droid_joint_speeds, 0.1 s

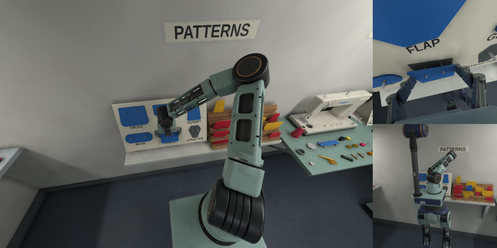R joints 30 58 65 123 -97 53 95, 496 146 130, 34 0 -94, -1 -100 0, 114. Torso joints 437. Base. Head -10 48. Camera -3 121 771, 66 -12 -74, -18 -98 0

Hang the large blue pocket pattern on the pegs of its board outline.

[0.00, 0.00, -0.01, -0.01, 0.01, 0.00, -0.02, 0.10, 0.000, 0.000, 0.000, 0.00, 0.00, 0.00]
